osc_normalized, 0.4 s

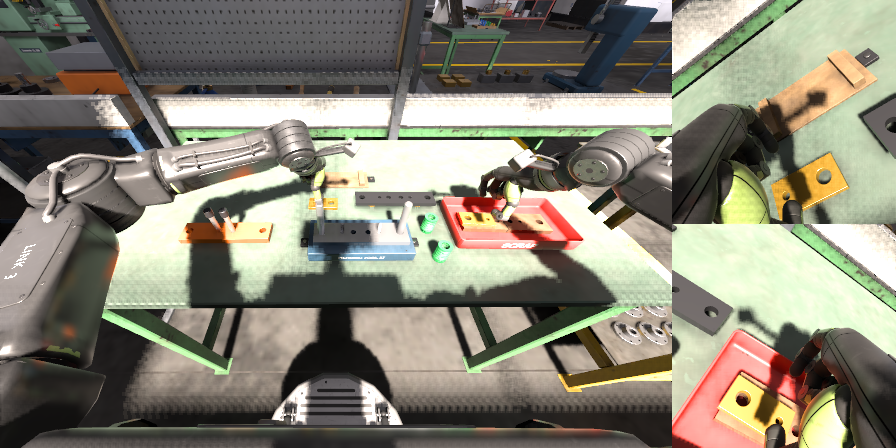R 493 -362 66, -1 10 -100, 100 -2 -1, 31, tips 16 15 107, 16 79 108, 6 44 74, -10 40 66, -22 39 59. L 568 38 48, 0 -10 -99, -100 1 0, 31, tips 16 -15 108, 16 -78 108, 6 -44 74, -10 -40 66, -22 -39 60. Base. Head 0 48. Camera 101 -2 437, 67 0 -74, 0 -100 0

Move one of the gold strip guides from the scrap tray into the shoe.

[0.000, 0.012, -0.001, 0.000, 0.000, 0.000, 0.34, 0.000, 0.000, 0.000, 0.000, 0.000, 0.000, 0.000, 0.000, 0.000, 0.000, 0.000, 0.000, 0.000, 0.000, 0.000, -0.001, -0.003, -0.028, 0.000, 0.001, -0.007, 0.36, 0.000, 0.000, 0.000, 0.000, 0.000, 0.000, 0.000, 0.000, 0.000, 0.000, 0.000, 0.000, 0.000, 0.000, 0.000, 0.000, 0.000, 0.000, 0.000, 0.000]
